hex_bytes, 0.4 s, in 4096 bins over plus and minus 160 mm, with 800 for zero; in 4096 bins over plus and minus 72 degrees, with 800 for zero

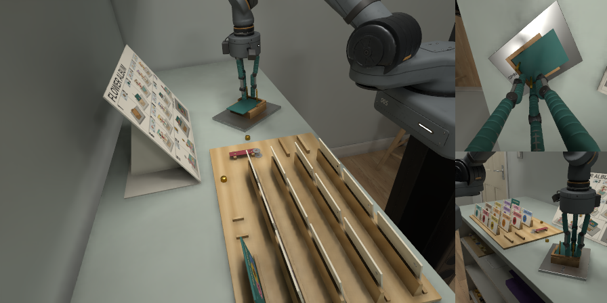R 31 400 910, -1 100 0, -59 0 -81, 24. Camera 461, -5 58 82, 100 9 0

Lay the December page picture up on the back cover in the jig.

83D83E68D8048067F9CFF
